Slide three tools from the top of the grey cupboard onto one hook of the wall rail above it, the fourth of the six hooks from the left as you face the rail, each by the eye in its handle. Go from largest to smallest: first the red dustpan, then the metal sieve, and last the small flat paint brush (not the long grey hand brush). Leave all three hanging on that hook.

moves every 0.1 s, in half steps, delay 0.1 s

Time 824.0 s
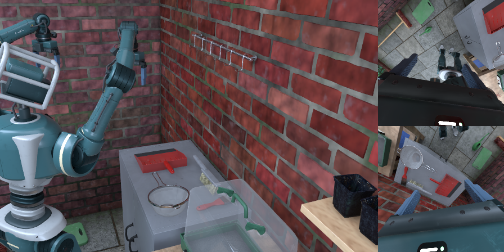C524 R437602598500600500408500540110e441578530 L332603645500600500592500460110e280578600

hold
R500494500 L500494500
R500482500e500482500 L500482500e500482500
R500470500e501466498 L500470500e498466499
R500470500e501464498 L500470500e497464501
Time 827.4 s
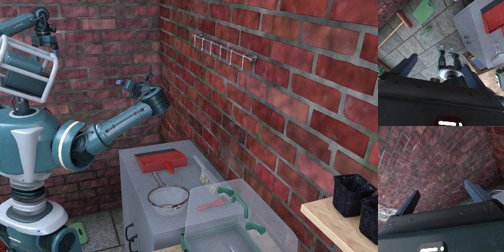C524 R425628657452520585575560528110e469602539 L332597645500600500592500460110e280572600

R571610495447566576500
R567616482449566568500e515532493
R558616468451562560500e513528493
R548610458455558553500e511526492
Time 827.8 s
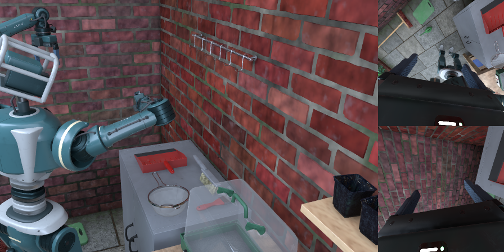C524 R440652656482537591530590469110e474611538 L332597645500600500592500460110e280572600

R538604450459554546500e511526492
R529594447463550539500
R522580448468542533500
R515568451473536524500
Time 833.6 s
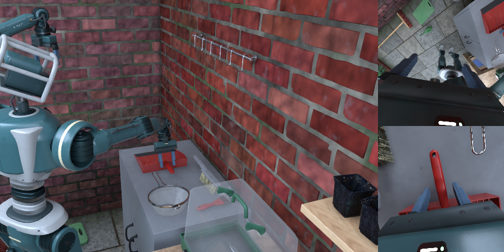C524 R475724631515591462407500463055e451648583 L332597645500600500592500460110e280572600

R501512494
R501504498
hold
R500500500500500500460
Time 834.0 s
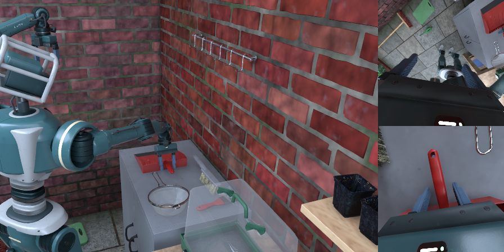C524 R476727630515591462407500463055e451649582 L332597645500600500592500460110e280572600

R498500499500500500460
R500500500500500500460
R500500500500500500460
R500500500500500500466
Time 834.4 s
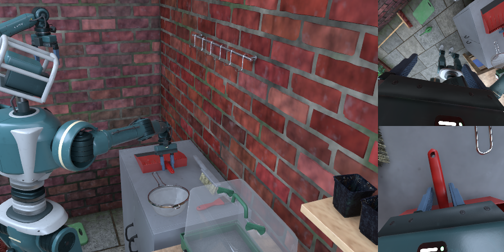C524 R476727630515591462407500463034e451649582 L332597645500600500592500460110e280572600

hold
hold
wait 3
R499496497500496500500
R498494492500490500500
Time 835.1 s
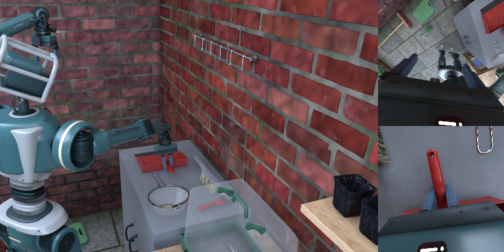C524 R476727630515591462407500463022e451649582 L332597645500600500592500460110e280572600

R497494489500482500500
R495496488500478500500
R493498487501476503500
R494498485501474503500e530490475
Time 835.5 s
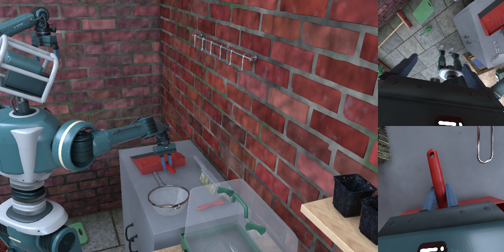C524 R475726627520591464412500452022e455646579 L332597645500600500592500460110e280572600

R494498485502476501500e526488478
R493500487502480501500e519486481
R495502493501484503500
R498504495499490502514
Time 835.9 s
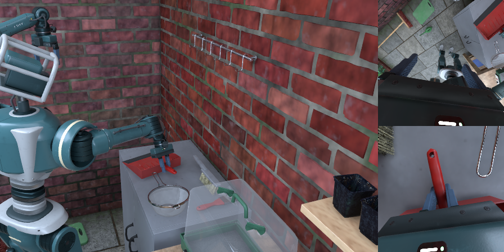C524 R474726624526591468422500438022e460643575 L332597645500600500592500460110e280571600

R499502497500494500500
hold
hold
R501502498498500499500
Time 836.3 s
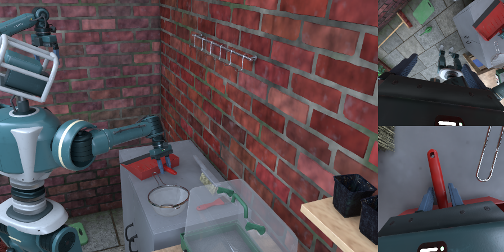C524 R473726624527591470425500434036e461642574 L332597645500600500592500460110e280571600

R502500496489500492500
R502496496478500481500
R503494499476500478500
R502498496479500480500e464530528
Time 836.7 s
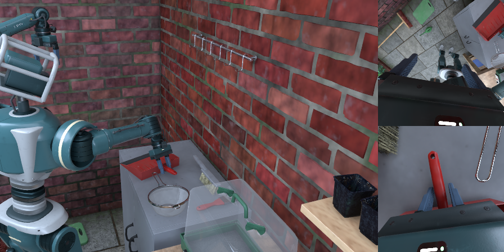C524 R474726623533587462425500434036e458644577 L332597645500600500592500460110e280571600

R502500496486500488500
L501500498
hold
R500500500500500500464
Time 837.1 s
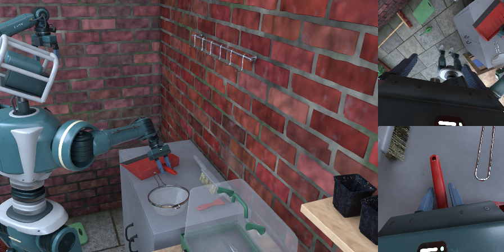C524 R474726623541579453425499434036e452648582 L332597645500600500592500460110e280571600

hold
hold
hold
hold
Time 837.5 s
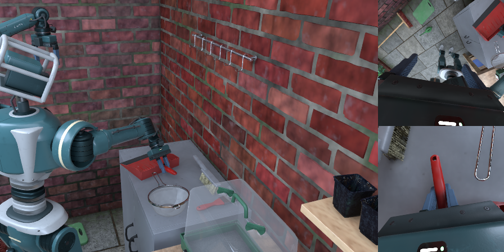C524 R474726623541578453425500434022e452648582 L332597645500600500592500460110e280571600

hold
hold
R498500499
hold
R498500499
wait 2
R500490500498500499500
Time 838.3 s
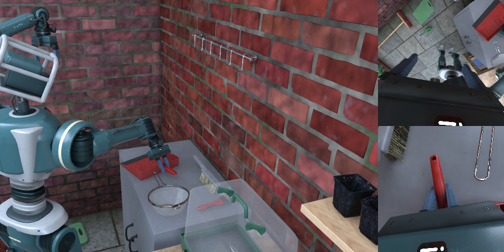C524 R474726623541579454425500434022e452648582 L332597645500600500592500460110e280571600

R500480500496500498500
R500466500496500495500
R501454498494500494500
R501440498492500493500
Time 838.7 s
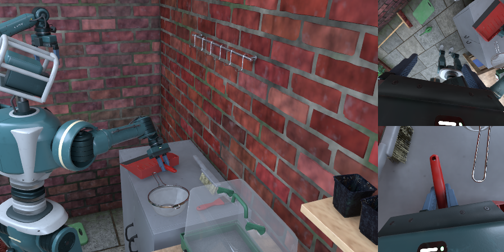C524 R474722622543576451425500434022e452646582 L332597645500600500592500460110e280571600

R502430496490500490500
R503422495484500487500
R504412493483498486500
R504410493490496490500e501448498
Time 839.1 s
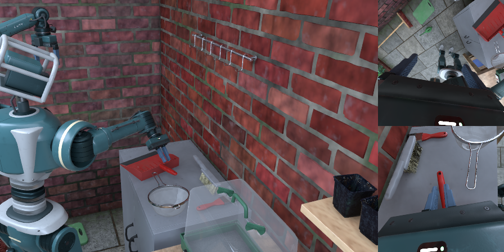C524 R475707622548569446425500434011e452640582 L332597645500600500592500460110e280571600

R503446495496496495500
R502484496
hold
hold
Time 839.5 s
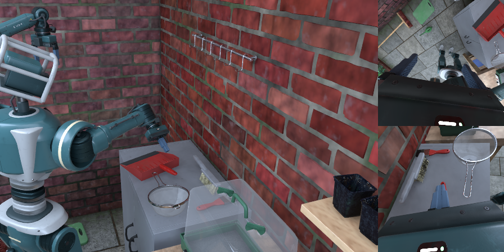C524 R475695620553564444427500432000e452633582 L332597644500600500592500460110e280571600

R500500500
R499500502500500500540
R492512510504500502540
R484528521508502507540
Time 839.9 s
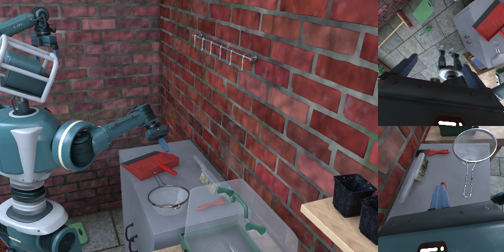C524 R475695621552564444427500432003e452633582 L332597644500600500592500460110e280571600

R477538530512502511540
R470544538515502515534
R472546535516502516500
R479544525516502513500
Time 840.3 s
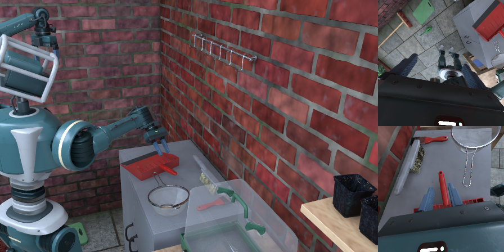C524 R470703627547572448426500433039e449638585 L332597645500600500592500460110e280571600

R491534513510502508500
R497524505504500505500
R499514502504500502500
hold
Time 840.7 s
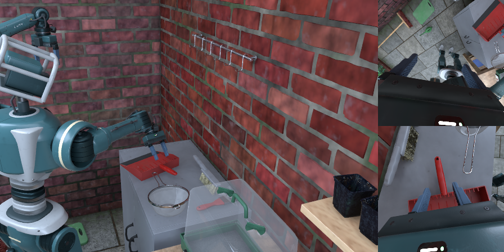C524 R468710630541578453425500434055e448642585 L332597645500600500592500460110e280571600

hold
hold
hold
R507512492
R514526483
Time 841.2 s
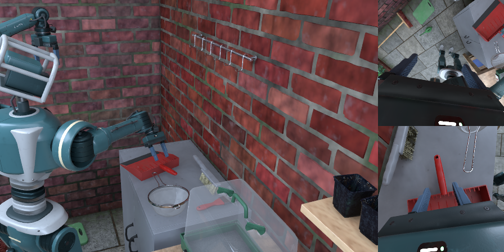C524 R468711630541579454425500434055e448642585 L332597645500600500592500460110e280571600

R518538476
R521542475e516512488
R521542475e513510489
R519536478
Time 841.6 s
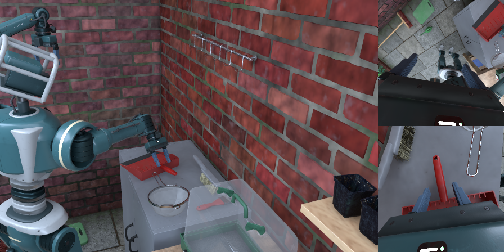C524 R471718626541579454425500434055e452644582 L332597645500600500592500460110e280571600

R514528483
R511520488
R506510494
hold
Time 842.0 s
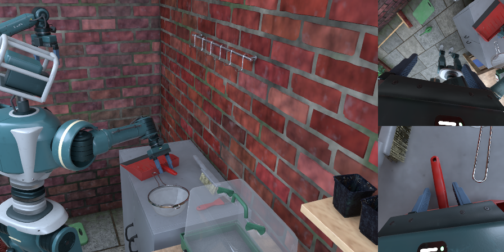C524 R474725622541579454425500434055e454647580 L332597645500600500592500460110e280571600

R500500500
R500500500498498499460
R500500500498498499460
R499500502500500500460
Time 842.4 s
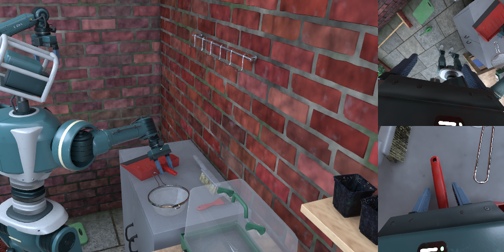C524 R475725622541578454426500433049e454647580 L332597645500600500592500460110e280571600

R500500500500500500460
R500500500500500500465
hold
hold
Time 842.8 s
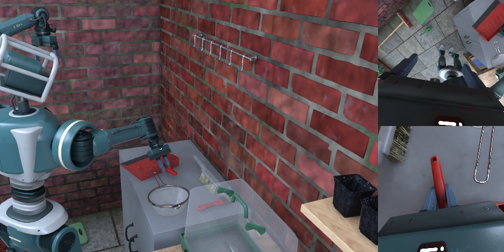C524 R475725622541578454425500433022e454647581 L332597645500600500592500460110e280571600

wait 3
R500490500498500499500
R500478500496500498500
R500464500495500497500
R501452498494500494500
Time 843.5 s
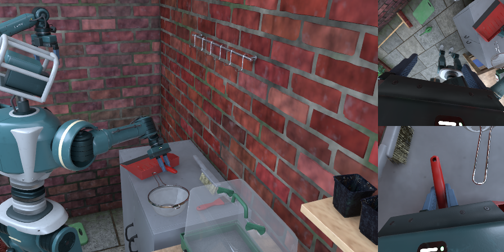C524 R475722622543577452425500433022e453646581 L332597645500600500592500460110e280571600

R502438496491498491500
R504428497490494490500
R505416496488490489500e501450498
R507406492486484488500e503438495
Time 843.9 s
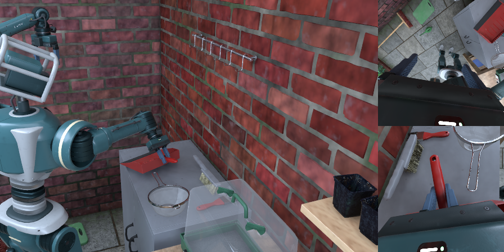C524 R475708621550569448428500431022e454641581 L332597645500600500592500460110e280571600

R507396492491476491500
R507390492496470495500
R507390492498468499500
R509390491500466500500e523422449
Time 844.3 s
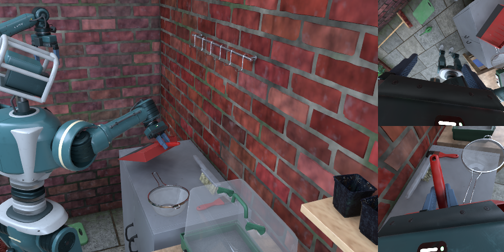C524 R477686619564563455443499418022e457625577 L332597645500600500592500460110e280571600

R511390492502466501500e520424443
R511392492501466503500e518432437
R512392491501466503500e518440434
R514392492501466503500e518446430
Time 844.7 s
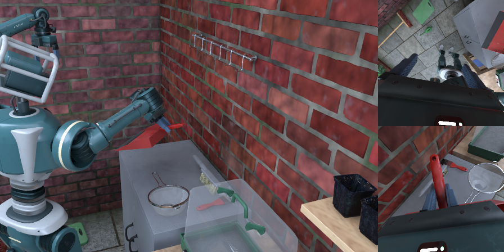C524 R479662617573563474467499406022e461609565 L332597645500600500592500460110e280572600

R514392492502466505500e516454429
R515392493502464505500e512460427
R520392493500464504500
R522394494501466503500
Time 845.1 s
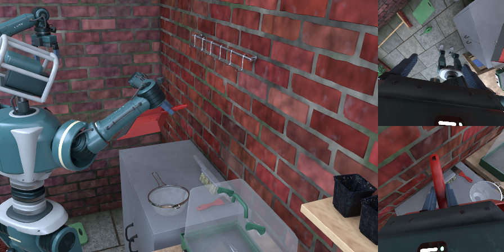C524 R483638615576565495493499400022e464599549 L332597645500600500592500460110e280571600

R524394497501466503500
R528394499500466504500
R531396501500468504500e497482460
R532402504500470504500
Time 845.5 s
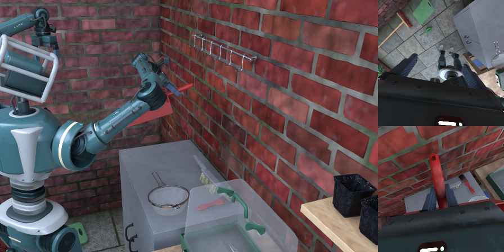C524 R488615614573566514519499402022e466595537 L332597645500600500592500460110e280571600

R534410505500476504500
R533420507498484504500
R529430509499492502500
R526442510500496500500
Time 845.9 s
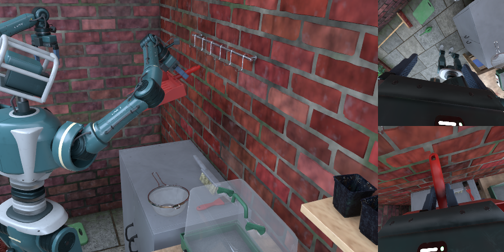C524 R496597615569568525535499406022e464592534 L332597645500600500592500460110e280571600

R523456508500498500500
R521466507
R515476506
R507484504
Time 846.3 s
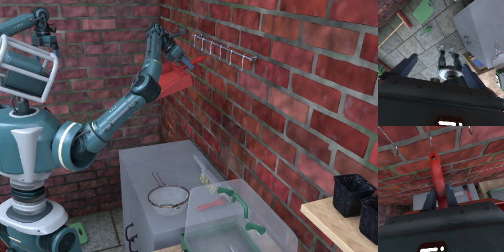C524 R501588617569568526536499407022e461589538 L332597645500600500592500460110e280571600

R502492501
R501496498
hold
hold
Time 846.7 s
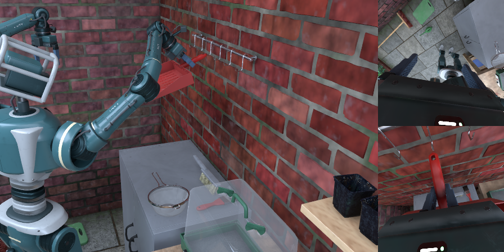C524 R502586617569568526536499407022e460588540 L332597645500600500592500460110e280571600

hold
hold
hold
R504494500497496505500
R509486500498492508500
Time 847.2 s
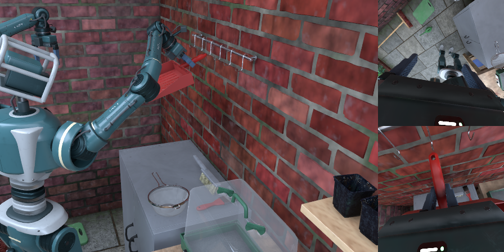C524 R502586617569568526536499407022e460588540 L332597645500600500592500460110e280571600

R512482502497488510500
R517482502497488510500
R523484504497488510500
R527486505497488510500
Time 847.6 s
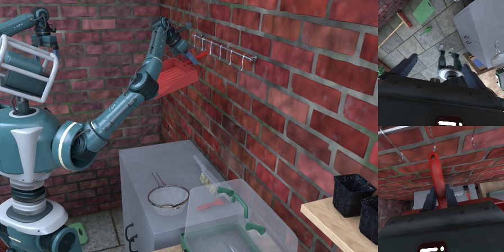C524 R505583618562572530543500410022e458588543 L332597645500600500592500460110e280571600

R527494508498492508500
R524500506500496504500
R518506505
R513510505
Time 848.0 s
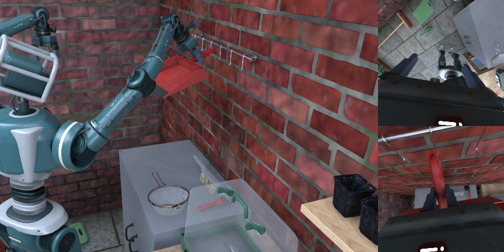C524 R511581619557576533549501413022e455588549 L332597645500600500592500460110e280571600

R507510504
R502510501
R499510497
R499510497
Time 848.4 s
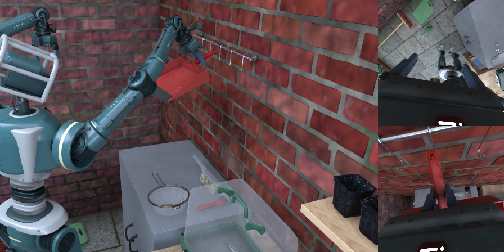C524 R513584620557575533549501413022e456589549 L332597645500600500592500460110e280571600

R501510498
R500510500e503498490
R500510500e501498489
R498508499e502502492
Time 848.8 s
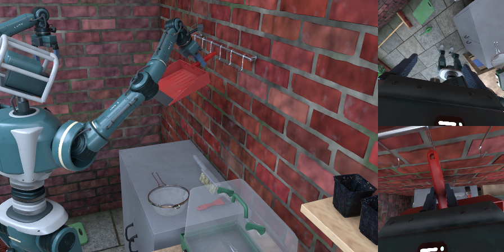C524 R513586620557575533549501413022e458590547 L332597645500600500592500460110e280571600

R498510499
R500512500
R504510502500500496500
R504508502503500490500
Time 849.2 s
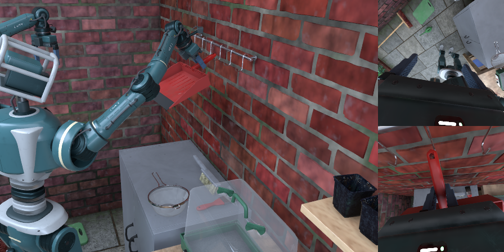C524 R513588621557575533549501413022e459591545 L332597645500600500592500460110e280571600

R504506502507502488500
R503508504509506487500
R503510506510508482500
R504512509509512480500
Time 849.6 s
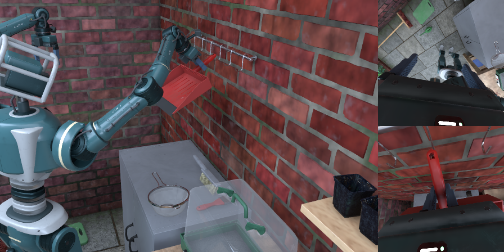C524 R514590621565568535547501412022e463592540 L332597644500600500592500460110e280571600

R506512510510514478500
R506514510511514476500
R509514509511508472500
R510516508511502472500
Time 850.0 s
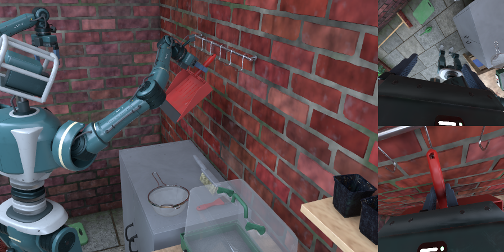C524 R517593623579552533538501407022e466595537 L332597645500600500592500460110e280571600

R511516506511500472500
R512516507509500471500
R512518507509500471500e521532491
R518522510509500471500
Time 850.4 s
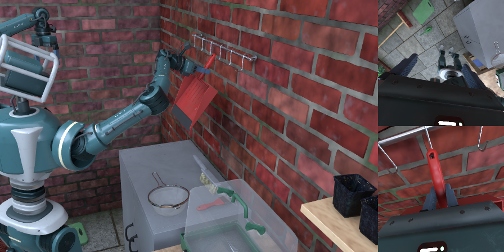C524 R520594625589528535536502407022e469598533 L332597644500600500592500460110e280571600

R525526513509500471500e522538498
R533530516508500473500e521542503
R538530518508500473500
R542530519508500473500
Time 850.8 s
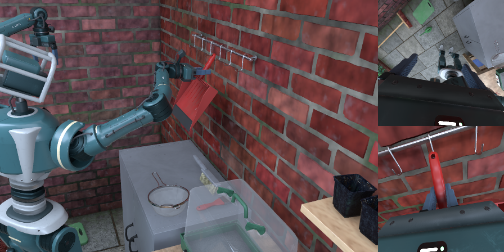C524 R521594625593504536536502407022e473605532 L331597644500600500592500460110e280571600

R540528519507498474500
R540526519505498478500
R538522518504500480500e509530512
R536522517503500481500e509532512
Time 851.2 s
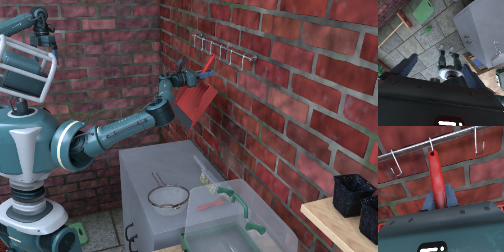C524 R525595627592484536537503407022e475610533 L331597644500600500592500460110e280571600

R541524518502500483500
R544530519502500483500
R548532521502500483500
R551536523502500488500
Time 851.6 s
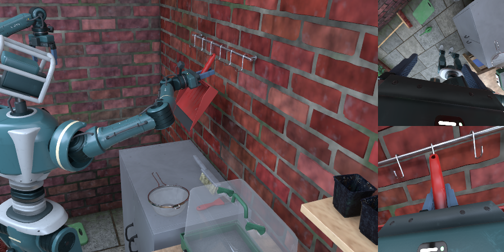C524 R525594627590473535537503407022e476613534 L330597643501600500592500460110e280572600

hold
R551540523499500493500
hold
hold
